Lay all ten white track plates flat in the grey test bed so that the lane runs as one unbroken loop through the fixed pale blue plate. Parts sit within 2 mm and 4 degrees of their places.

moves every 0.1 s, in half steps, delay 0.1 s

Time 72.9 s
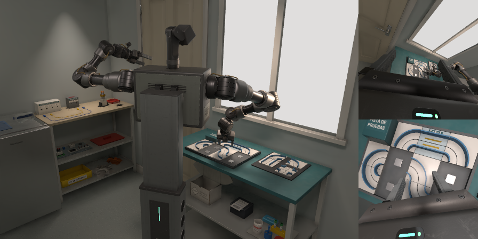C519 R585696700515583553596501472070e634608649 L451565748584536540552459425110e358583691

R606502450497524500500e548474423
R606502450498524499500e545474420
R607506448500526500500e539476418
R606506450500524500500e533478419
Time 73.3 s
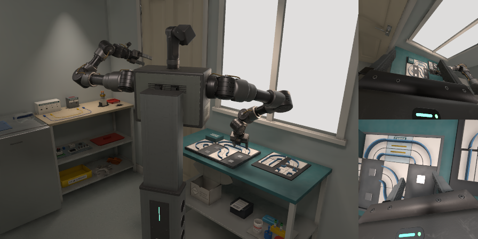C519 R608697689524584548589501454070e645603632 L451565748584536540552459425110e358583691

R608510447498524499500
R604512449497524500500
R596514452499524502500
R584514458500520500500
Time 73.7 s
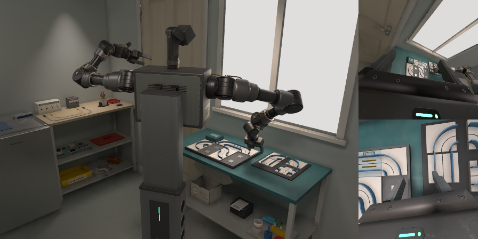C519 R630699678532585542579500439070e651599616 L451565748584536540553459425110e358583692

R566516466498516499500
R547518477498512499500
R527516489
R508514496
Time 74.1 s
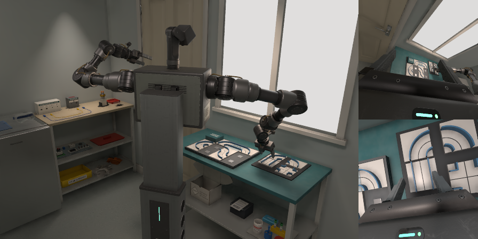C519 R645702671537585538571500430070e652598608 L451565748584536540553459425110e358583692

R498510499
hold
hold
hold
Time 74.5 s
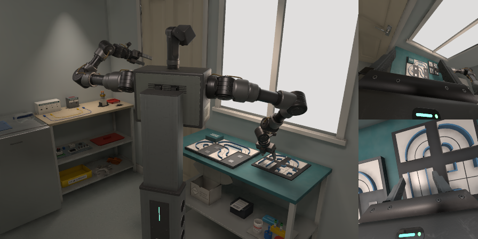C519 R646704670538585537571500429070e652599608 L451565748584536540553459425110e358583692

hold
R492496494
R481494485
R475496480502498501500e501496493
R475500480
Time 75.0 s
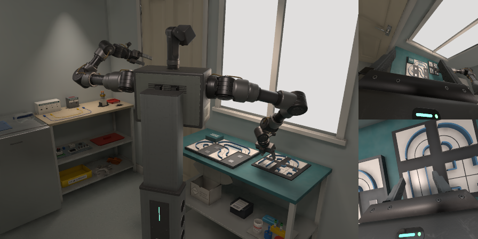C519 R644704669538585537571500429070e652599607 L451565748584536540553459425110e358583692

R481504485
R490506490
R495504496
hold
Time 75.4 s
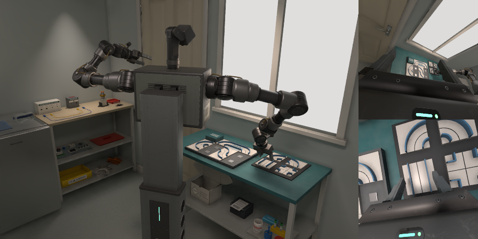C519 R641704666537585538571500430070e652599606 L451565748584536540553459425110e358583691

hold
hold
hold
R500512500
R499524502
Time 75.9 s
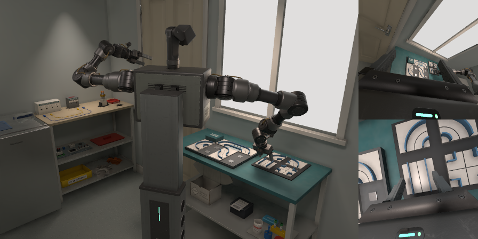C519 R640704666537585538571500430070e652599606 L451565748584536540553459425110e358583691

R499530502
R500526500
R501520498
R500512500
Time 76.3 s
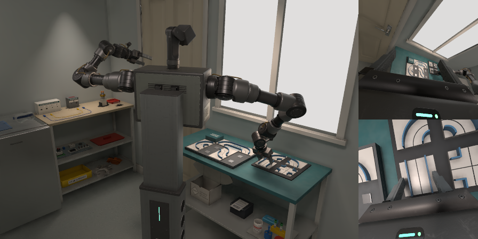C519 R640710666537585538571500430070e651602608 L451565748584536540553459425110e358583691

hold
hold
R500500500500500500460
R500500500500500500460
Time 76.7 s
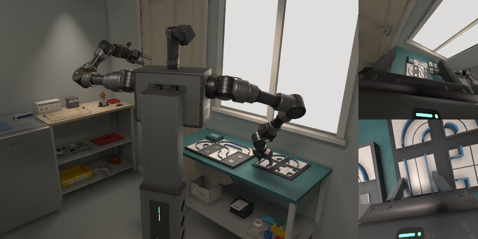C519 R640711666537585538571500430070e651603609 L451565748584536540553459425110e358583691

R500500500500500500460
R500500500500500500490
R501500498500500500490
R501500498500500500490
hold
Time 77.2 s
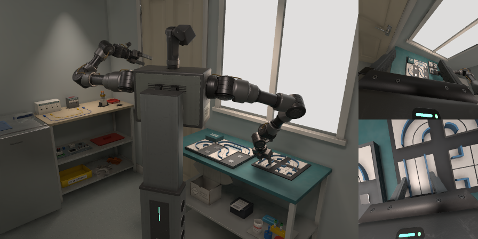C519 R640711666537585538571500430057e651603609 L451565748584536540553459425110e358583691

hold
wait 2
R499482502
R495462503
R479444513
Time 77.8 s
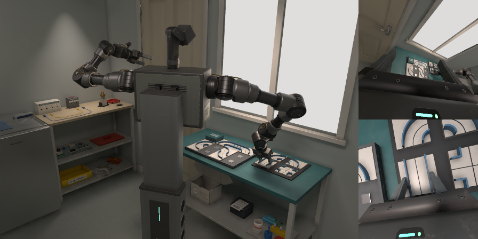C519 R640709666537585538571500430057e651603608 L451565748584536540553459425110e358583691

R458438525
R437446542e491492565
R420458553498502499500
R412478560
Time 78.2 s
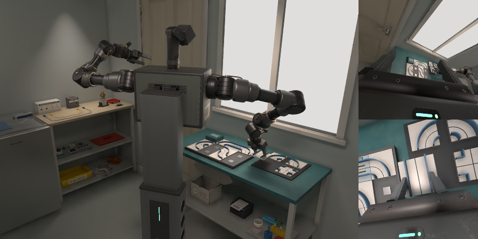C519 R630697672537585538571501430057e652599613 L451565747584536540553459425110e358583691

R410494563
R416512558
R424522549500502500500
R440526536
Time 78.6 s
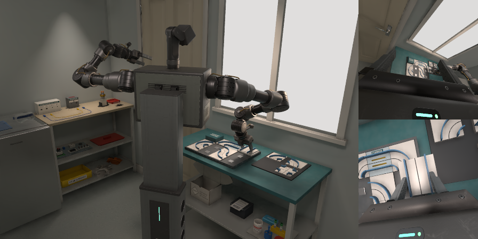C519 R612697684538585537571500429057e641605639 L451565748584536540553459425110e358583691

R457522527e454522553
R476518514
R489514507
R497508500
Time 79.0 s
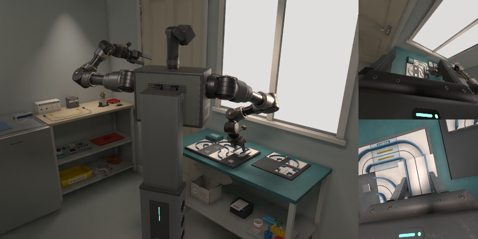C519 R604702689538585537570500429057e632611651 L451565748584536540553459425110e358583691

hold
hold
R500500500
hold
hold
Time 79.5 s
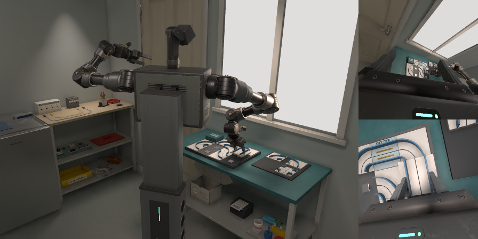C519 R604702689538585537570500429057e632612651 L451565748584536540553459425110e358583691

hold
R500504500501500498500
R498512499
R497520500
R499524502
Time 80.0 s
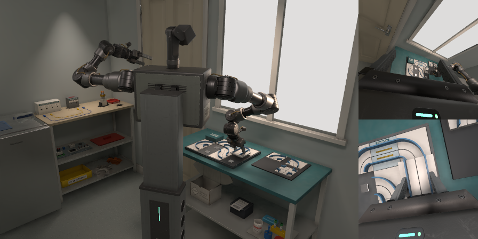C519 R604704689538584538570500429057e631613651 L451565748584536540553459425110e358583691

R500524500
R501520498
R501514498
R500508500
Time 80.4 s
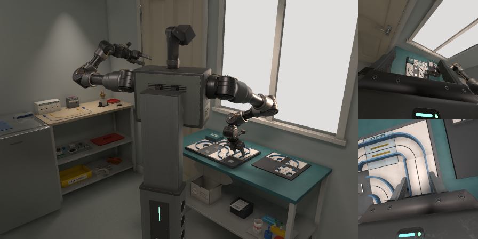C519 R604709689538584538570500429057e631615650 L451565748584536540553459425110e358583691

hold
hold
hold
R502502501501500498512
hold
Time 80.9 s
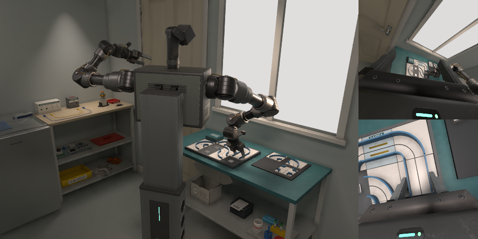C519 R604710689538584538570500429057e631615650 L451565748584536540553459425110e358583691

R500504500
hold
R500498500
R503484500500498500500
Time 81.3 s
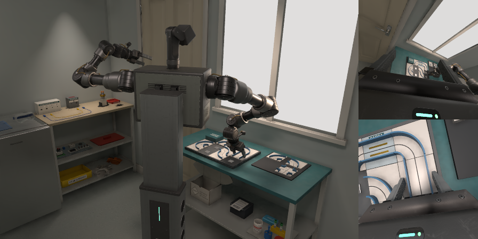C519 R604710689539584538570500429069e631616650 L451565748584536540553459425110e358583691

R511468496499496502500
R536460491499492502500
R562462484497486503460
R583468478497478503460
